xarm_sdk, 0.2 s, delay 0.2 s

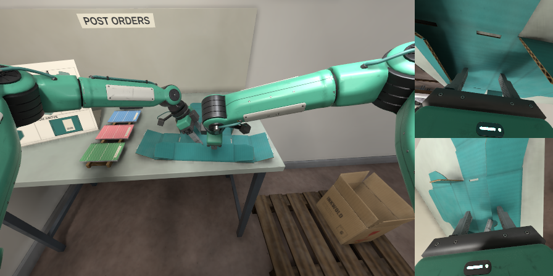R 604 -16 57, 51 -2 -86, -86 3 -51, 61. L 662 42 18, -2 -52 -86, 100 -4 0, 74. Base. Head 1 41. Camera 133 2 467, 75 1 -66, 2 -100 0
right.set_servo_cartesian([603.9, -15.8, 57.2, -149.6, -0.1, -91.8])
right.set_gripper_position(474)
left.set_servo_cartesian([662.2, 41.6, 18.1, 179.9, 31.1, 87.9])
left.set_gripper_position(568)
base.move(0.0, 0.0, 0.0)
head.move(1.1, 41.1)

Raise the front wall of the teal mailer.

right.set_servo_cartesian([588.1, -15.0, 68.5, -150.2, -0.2, -91.9])
right.set_gripper_position(467)
left.set_servo_cartesian([661.7, 40.8, 7.3, 180.4, 30.7, 87.8])
left.set_gripper_position(570)
base.move(0.2, 0.1, 0.0)
